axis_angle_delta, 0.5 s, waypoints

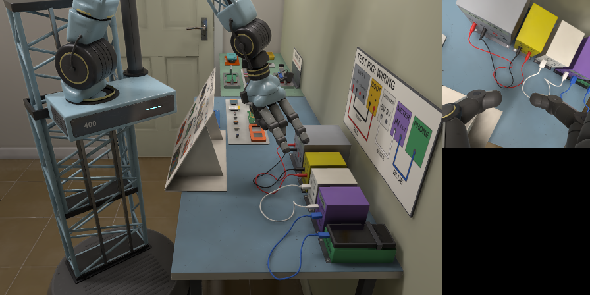R 489 361 196, 13 23 -97, 97 -22 8, 44, tips 0 -35 158, 30 125 157, 0 32 160, -30 124 157. Base. Camera 1170 -339 683, -70 53 -49, 60 80 1

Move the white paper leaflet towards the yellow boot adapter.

position: -9.1 0.6 8.5; rotation: -0.48 0.23 0.84 35.8; gripper: 4.4; thumb: 0.0 0.0 0.0; index: 0.0 0.0 0.0; middle: 0.0 0.0 0.0; ring: 0.0 0.0 0.0
base: 0.0 0.0 0.0
